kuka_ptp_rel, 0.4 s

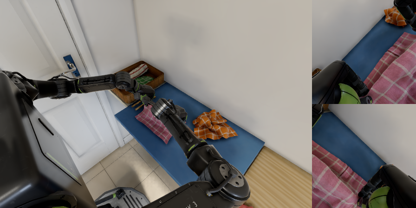R joints 63 13 -88 89 29 -73 75, 509 38 64, 0 0 -100, 99 15 0, 0, tips 12 39 125, 17 52 126, 3 51 126, -13 47 122, -27 49 109. L joints 30 45 -43 105 34 -63 32, 505 222 61, 1 0 -100, -98 21 -1, 0, tips 15 -33 123, 17 -47 124, 3 -46 125, -12 -47 122, -28 -49 109. Torso joints 477. Base. Camera 162 -265 669, 44 54 -72, 75 -66 -4

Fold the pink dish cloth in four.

R: PTP_REL {A1 2.25, A2 0.98, A3 -0.35, A4 2.89, A5 -1.57, A6 -1.05, A7 1.76}
L: PTP_REL {A1 0.77, A2 0.74, A3 1.30, A4 2.33, A5 -0.63, A6 -0.16, A7 0.75}
SET_torso({t1 -1.3})
